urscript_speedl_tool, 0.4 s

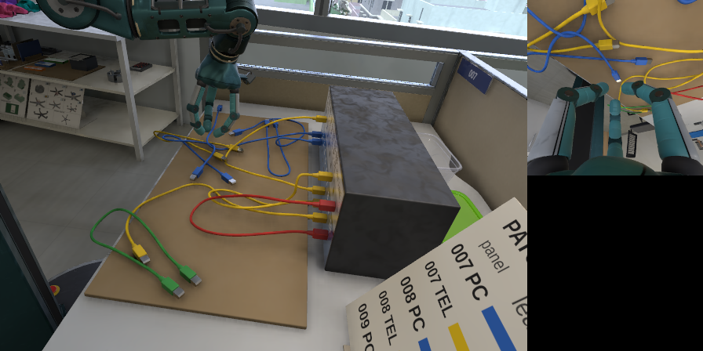R -97 330 647, -17 95 -26, 28 -21 -94, 24, tips 0 -20 152, 17 10 152, -17 10 152. Base. Camera 442, 4 57 82, 100 -7 0

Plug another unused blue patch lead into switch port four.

speedl(in_tool([0.006, -0.026, 0.049, -0.44, -0.34, -0.69]), a=5)
rq_move(214)
set_thumb([0.000, 0.000, 0.000])
set_index([0.000, 0.000, 0.000])
set_middle([0.000, 0.000, 0.000])
set_base([0.000, 0.000, 0.000])
